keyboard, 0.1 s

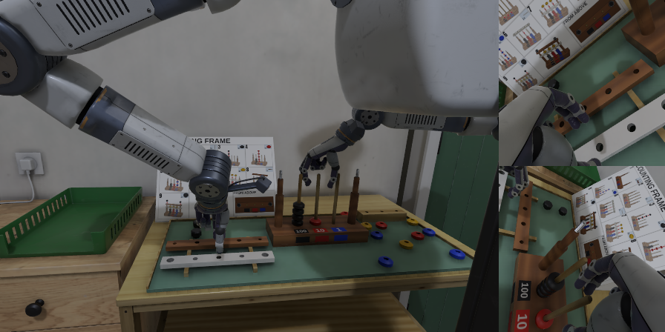R 204 232 736, 0 100 0, -92 0 39, 46, tips 15 16 125, 24 77 126, 6 77 125, -10 41 64, -22 39 58. L -65 334 578, 0 100 0, 12 0 -99, 46, tips 15 -16 124, 24 -77 125, 7 -77 125, -10 -40 66, -22 -39 60. Base. Camera 411, 0 25 97, 100 -2 0

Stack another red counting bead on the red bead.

R> d9 r14 s5 x1
